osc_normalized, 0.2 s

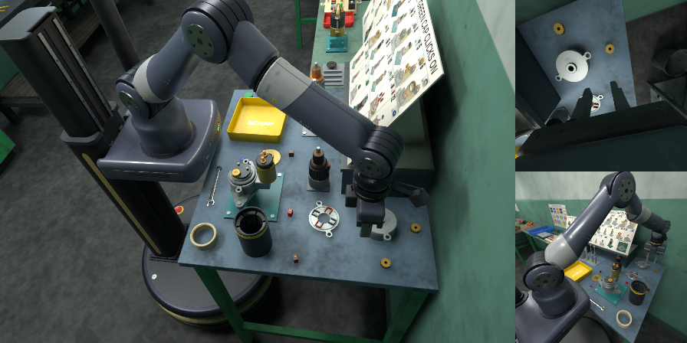R 595 -232 109, -1 0 -100, 1 -100 0, 36. Base. Camera 536 -653 793, -22 61 -76, 97 17 -14

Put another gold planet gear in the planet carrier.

[0.187, -0.143, -0.153, 0.000, 0.000, 0.000, 0.35, 0.000, 0.000, 0.000]
